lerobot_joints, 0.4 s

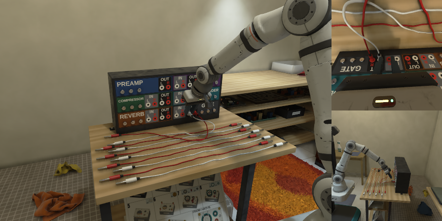R joints -14 17 108 -8 22 12, 669 132 85, 53 8 -84, -14 99 0, 22. Torso joints 300. Base. Camera -156 487 422, 90 -27 -35, -29 -96 -1
{"j1.pos": -13.8, "j2.pos": 16.8, "j3.pos": 107.7, "j4.pos": -8.3, "j5.pos": 21.8, "j6.pos": 12.3, "grip.pos": 20, "t1.pos": 299.9, "forward.pos": 0.0, "left.pos": 0.0, "turn_left.pos": 0.0}

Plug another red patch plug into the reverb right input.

{"j1.pos": -22.6, "j2.pos": 14.7, "j3.pos": 108.1, "j4.pos": 10.9, "j5.pos": 23.8, "j6.pos": -17.7, "grip.pos": 20, "t1.pos": 299.9, "forward.pos": 0.1, "left.pos": 0.0, "turn_left.pos": 0.0}
